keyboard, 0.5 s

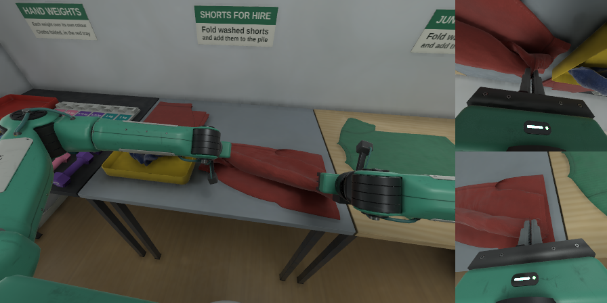R 293 441 342, 10 72 69, 99 -1 -14, 3. L -38 465 488, 8 76 64, -99 0 12, 4. Base. Head 9 43. Camera 1342, 0 69 73, 100 0 0

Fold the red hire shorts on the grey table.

R> d6 r52 w40 i1 x2 L> d3 r29 w22 i1 x3
